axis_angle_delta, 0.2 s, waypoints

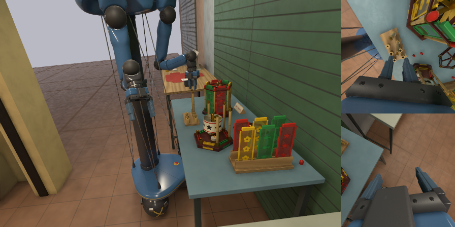R 423 -426 1098, 45 -27 -85, -18 -96 22, 94. L 261 211 1016, 1 0 -100, 99 17 1, 28. Base. Camera 1017 -905 1447, -60 68 -42, 77 63 -9

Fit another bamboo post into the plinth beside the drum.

right position: 0.1 0.0 0.0
left position: -0.5 0.6 -0.3; rotation: 0.16 0.44 0.88 1.5
base: 0.0 0.0 0.0
